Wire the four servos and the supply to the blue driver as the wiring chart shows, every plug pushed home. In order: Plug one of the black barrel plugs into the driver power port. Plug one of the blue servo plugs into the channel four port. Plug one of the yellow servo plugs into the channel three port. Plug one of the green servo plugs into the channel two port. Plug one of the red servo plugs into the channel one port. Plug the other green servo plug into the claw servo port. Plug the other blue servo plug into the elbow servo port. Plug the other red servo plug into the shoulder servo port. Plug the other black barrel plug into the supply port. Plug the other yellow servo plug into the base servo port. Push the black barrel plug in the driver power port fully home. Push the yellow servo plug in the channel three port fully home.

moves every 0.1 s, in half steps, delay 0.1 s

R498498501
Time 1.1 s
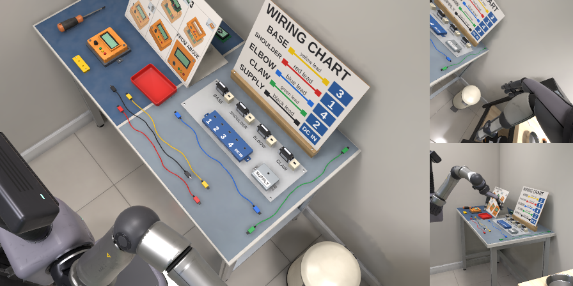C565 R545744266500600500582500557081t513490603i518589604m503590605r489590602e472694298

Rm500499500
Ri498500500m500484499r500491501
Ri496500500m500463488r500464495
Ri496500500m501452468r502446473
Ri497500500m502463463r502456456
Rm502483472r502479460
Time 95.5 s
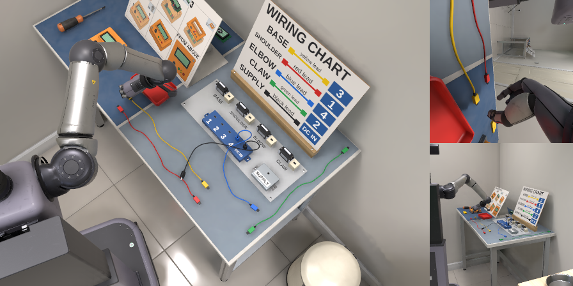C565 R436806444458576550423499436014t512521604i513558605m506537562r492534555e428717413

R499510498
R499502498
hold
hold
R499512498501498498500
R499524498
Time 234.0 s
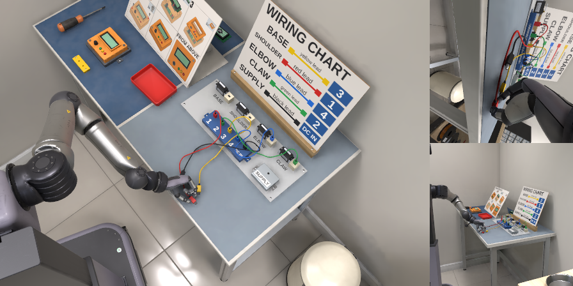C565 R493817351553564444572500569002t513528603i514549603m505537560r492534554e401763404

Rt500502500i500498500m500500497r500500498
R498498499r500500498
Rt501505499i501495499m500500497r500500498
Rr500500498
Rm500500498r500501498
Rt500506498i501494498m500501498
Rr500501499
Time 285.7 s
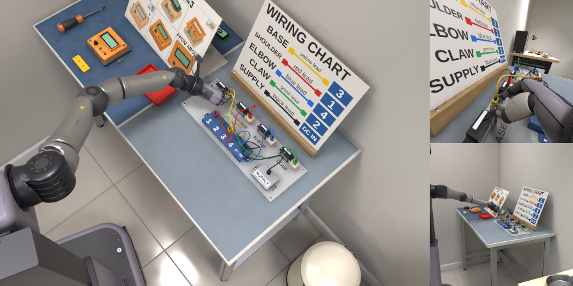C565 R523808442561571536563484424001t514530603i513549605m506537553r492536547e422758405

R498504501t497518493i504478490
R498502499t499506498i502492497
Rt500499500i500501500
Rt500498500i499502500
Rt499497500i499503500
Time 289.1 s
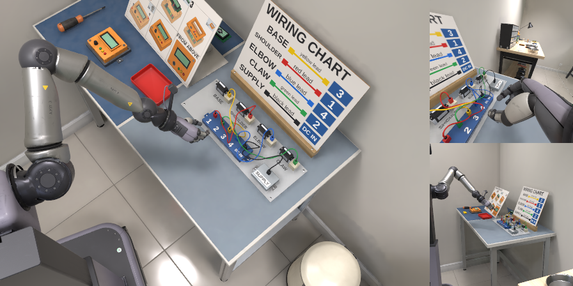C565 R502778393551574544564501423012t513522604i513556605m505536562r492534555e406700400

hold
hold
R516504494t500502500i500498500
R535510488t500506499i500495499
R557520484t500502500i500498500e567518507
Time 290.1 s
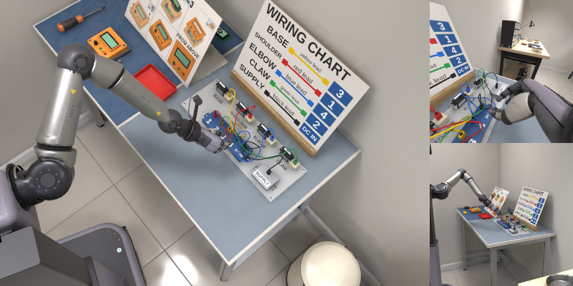C565 R521786389551574543564501423007t513525604i513554605m505536562r492534555e426705400

R563560504e562566502
R544558513e543564504
R528550517e527558506
R518544516e517552507
R513536512e511542505
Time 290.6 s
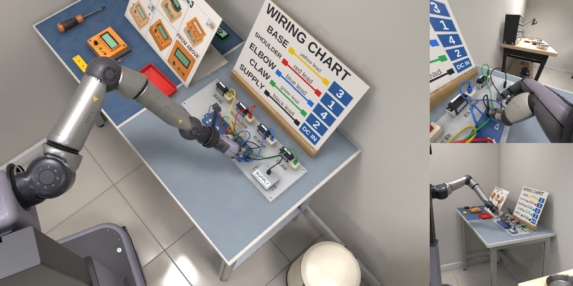C565 R533799391551574543564501423009t513524604i513555606m505536562r492534555e439718401

R510530509e510534503
R507522506e508530502
R505516506e506524502
R501510502e502512501
Re504508499
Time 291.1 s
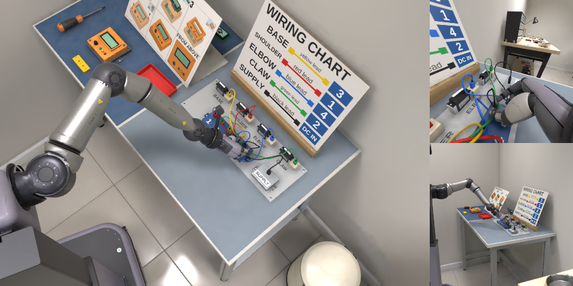C565 R535805393551574543564501423009t513524604i513555606m505536562r492534555e441725402

hold
Rt500503501i500495500
Rt500504501
Rt500504500i501494500
Rt500506500i501494500
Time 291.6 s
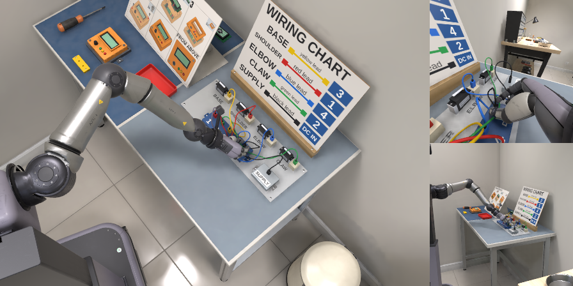C565 R535805393551574543564501423004t513527605i513551606m505536562r492534555e441726402

Rt500506500i501494500
Rt500505500i501494500
Rt500506500i500498500
Rt500505498i501493498
Rt501515495i502484494m500500498r500500498
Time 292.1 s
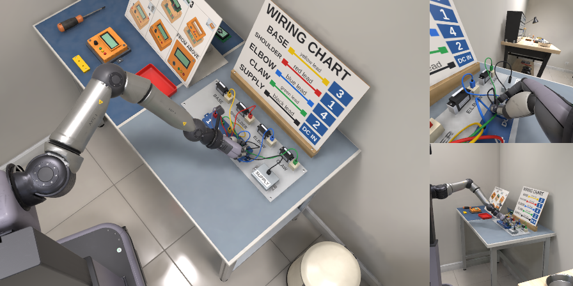C565 R535805393551574543564501423000t513532605i514546606m505536562r492534555e441726402

Rt502523490i504476489m500500497
Rt502526488i505474487r500500497
Rm500500497
Rt502522491i504478490m500500497r500500498
Rt502524489i504476488r500500498
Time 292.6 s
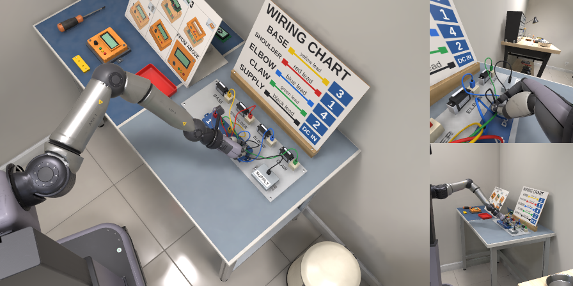C565 R535805393551574543564501423000t513533605i514544606m505537559r492534552e441726402

R499500502t503525488i505475487m500500497r500500498
R499502502r500500498
R499504502m500500498r500500498
R500506500m500500498r500501498
R500508500
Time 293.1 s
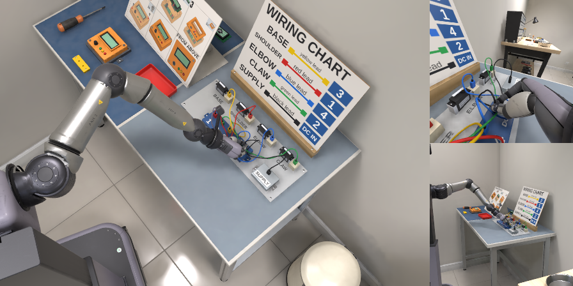C565 R535805393551574543564501423000t513533605i514544606m505537555r492534550e441726402

hold
R498508501m500501499r500501499
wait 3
R499510502
R498512501
R498514501
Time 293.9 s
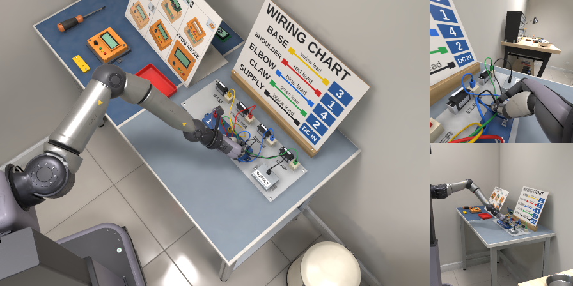C565 R535806393552574544564500423000t513533605i514544606m505538553r492536548e441727402

R498516501
hold
Rt501521491i504479490r500501499
Rt499515494i503484493r500501500
Rt499509497i502490496m500500502r500500501
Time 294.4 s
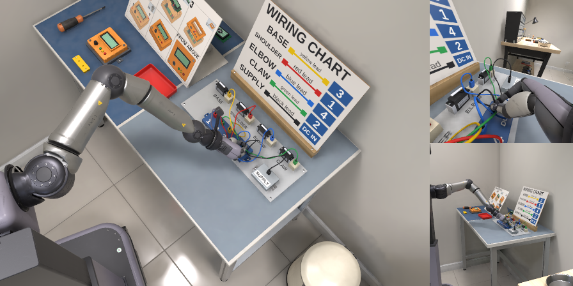C565 R535806392552573544564500423000t515534605i514544606m505538553r492536547e441728402

Rt498509497m500499503r500499503
hold
Ri501489496m500499503r500499503
Rt498511497i501488496m500500502
R501508504t498512496i501486495
R501502504
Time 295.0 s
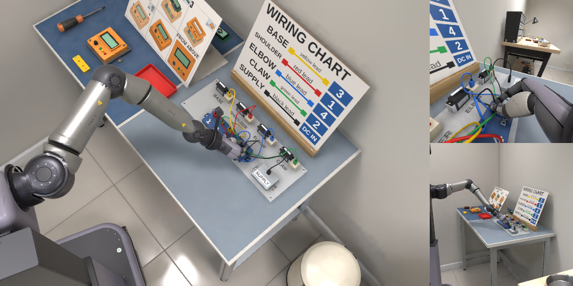C565 R535806392552574544564500423000t515533605i515545606m505536557r492535550e441728402

R501500504t499511496i502488496
Rt499503498i501497498m500500502r500499502
Rt498494499i499507500m500500504r500499504
Rt498491499i498510499m500500505
Rt498491500i498512499m500500503
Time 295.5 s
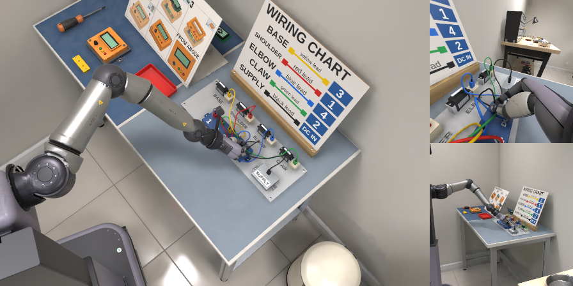C565 R535806392551574543564501423000t514531605i514545606m505537559r492534553e441727402

Rt499494500i499512497r500500501
Rt500498500i499510498
Ri500502500
Ri500498501
Ri500496501
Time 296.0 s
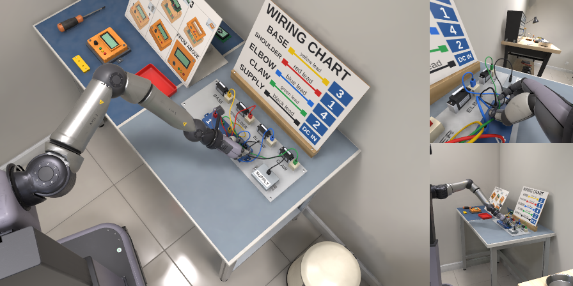C565 R535806393551574543564501423011t513524604i512559604m505537562r492534555e441727402

Ri500497501
hold
hold
hold
R493486494
R486472490
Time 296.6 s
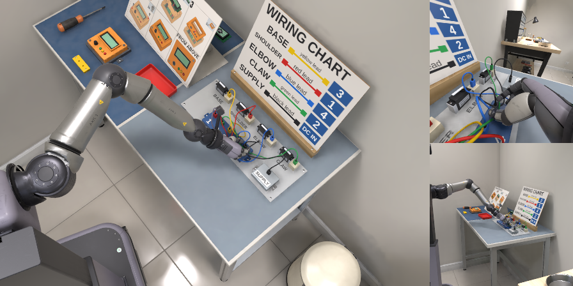C565 R535806393551574543564501423010t513524604i513555606m505537562r492534555e441727402

R477458487498502499500
R467450490498506499500
R451448502500514500500
R438454519500524500500
R429466543500532500500
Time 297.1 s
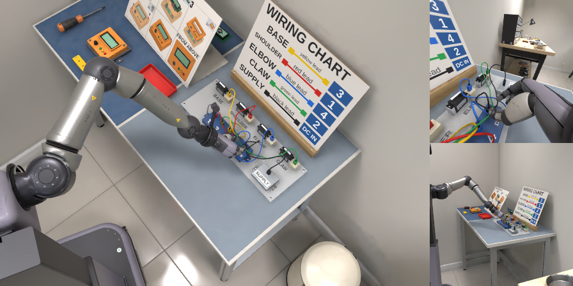C565 R530798391553574541561500421010t513524604i513555606m505537562r492534555e435719403

R429486564500536500500
R445512573500532500500
R469534568500526500500
R496544549
R512542531
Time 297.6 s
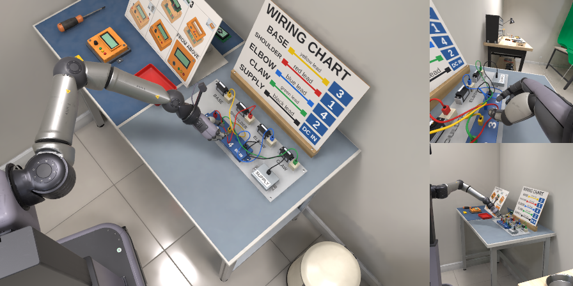C565 R518795402560574529543500410010t513524604i513555606m505537562r492534555e413733410

R520534516
R520526510
R517520505500500500500
R513516504
hold
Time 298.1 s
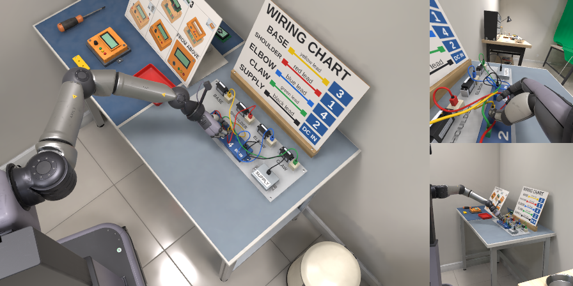C565 R521803408562574526539500408010t513524604i513555606m505537562r492534555e417742409

hold
hold
Rt500503500i501495500
Rt500504500i501494500
Ri501494500
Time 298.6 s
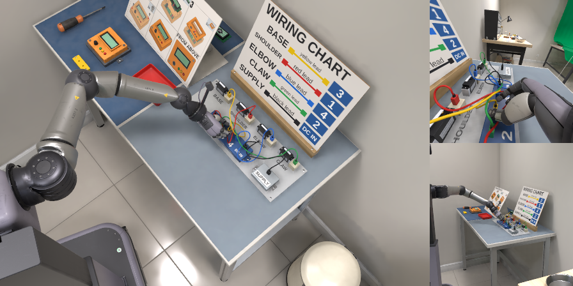C565 R523805408562574526539500408007t513525604i513553606m505537562r492534555e418743409

Rt500504500i501494500
Rt500504500i501494500
Ri500494499
Rt499504500i500493498
Rt500504500i500498499
